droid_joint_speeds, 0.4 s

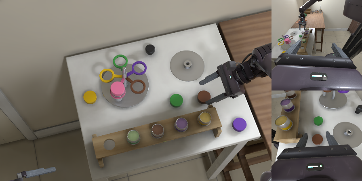R joints 51 71 -79 55 -55 54 -171, 462 -460 55, 27 72 -64, 93 -36 0, 64. L joints 63 69 -67 107 -55 55 -151, 402 121 288, -27 -91 -32, -94 32 -12, 110. Torso joints 791. Base. Camera 150 45 1323, 33 -22 -92, -57 -82 0

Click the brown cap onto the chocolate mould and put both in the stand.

[0.02, -0.14, -0.32, -0.18, 0.39, 0.15, 0.16, 0.77, 0.00, 0.00, 0.00, 0.00, 0.00, 0.00, 0.00, 0.00, 0.001, 0.000, 0.000, 0.000]
